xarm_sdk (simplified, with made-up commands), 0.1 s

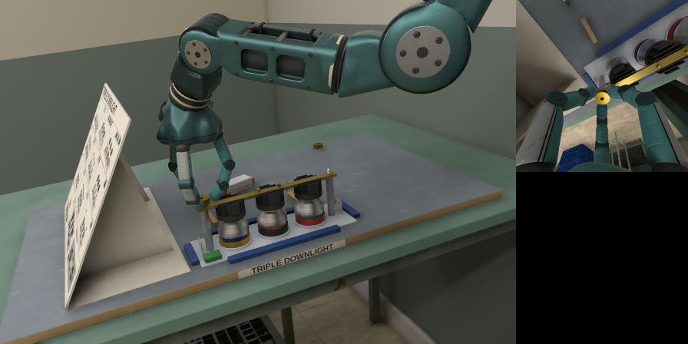R 351 385 939, 0 0 -100, -79 -62 0, 22, tips 0 -19 152, 17 10 152, -17 10 153. Base. Camera -315 391 1219, 92 -14 -36, -19 -97 -11
arm.set_servo_cartesian([351.4, 385.0, 938.9, -179.9, 0.2, -51.9])
arm.set_gripper_position(128)
arm.move_thumb(0.0, -18.7, 152.4)
arm.move_index(16.9, 9.8, 152.3)
arm.move_middle(-17.3, 10.0, 153.2)
base.move(0.0, 0.0, 0.0)

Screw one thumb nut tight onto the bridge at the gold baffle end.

arm.set_servo_cartesian([350.4, 385.0, 937.8, -179.9, 0.2, -71.4])
arm.set_gripper_position(30)
arm.move_thumb(0.0, -16.7, 150.4)
arm.move_index(12.6, 7.2, 149.2)
arm.move_middle(-9.5, 6.1, 149.1)
base.move(0.1, 0.0, 0.0)
